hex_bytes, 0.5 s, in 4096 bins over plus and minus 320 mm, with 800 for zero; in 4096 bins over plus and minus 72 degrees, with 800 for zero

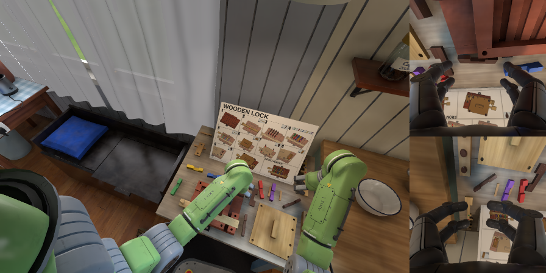R 400 700 294, 8 98 15, -97 4 25, 30, tips 18 -23 130, 18 23 131, -18 23 131, -18 -23 130. L 142 789 348, 14 96 25, -88 0 47, 93, tips 18 55 147, 18 -54 147, -18 -55 147, -18 55 147. Base. Camera 1662, 0 78 63, 100 0 0

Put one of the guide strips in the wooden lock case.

800800800800800800C308008008008008008008008008008008008008207FE8AC7F87F68034B18007E17FF8008158008008158008007E97FF800800800
